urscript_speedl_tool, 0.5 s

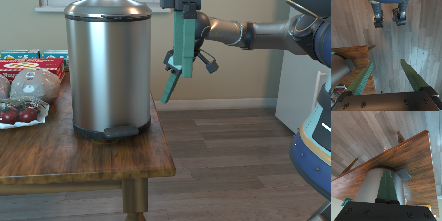R 6 332 966, -32 92 23, -48 5 -88, 0. L 33 155 639, 0 100 0, 14 0 -99, 80. Camera 462, 1 36 93, 100 -2 0

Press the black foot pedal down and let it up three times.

speedl(in_tool([-0.081, 0.192, 0.068, 0.14, -0.30, 0.45]), a=5) # right
rq_move(252) # right
speedl(in_tool([0.000, 0.000, 0.000, 0.00, 0.00, 0.00]), a=5) # left
rq_move(0) # left
